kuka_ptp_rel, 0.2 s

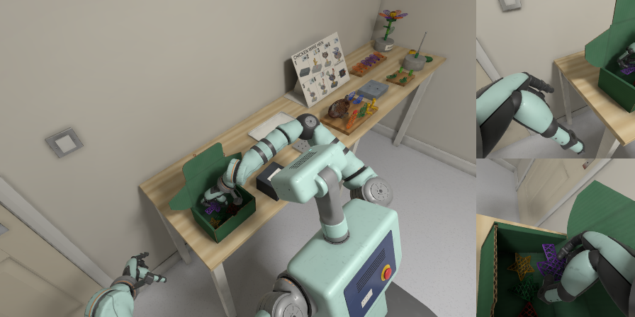R joints 139 34 -90 96 105 -63 71, 527 138 894, 0 -1 -100, 71 71 0, 19, tips 14 18 90, 14 60 91, 5 38 54. L joints -33 85 81 108 148 -83 47, 442 414 973, 0 -57 -82, -100 0 0, 61, tips 13 11 103, 13 -89 104, 5 -37 63. Torso joints 69. Base. Camera 15 403 1698, 56 -43 -71, -67 -74 -8

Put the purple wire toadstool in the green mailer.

R: PTP_REL {A1 -2.24, A2 -1.36, A3 -3.39, A4 2.00, A5 -7.21, A6 4.45, A7 3.49}
R: GRIP(4.1)
L: PTP_REL {A1 0.01, A2 -0.06, A3 0.37, A4 -0.11, A5 0.22, A6 -0.33, A7 0.14}
L: GRIP(60.8)
SET_torso({t1 -1.1})
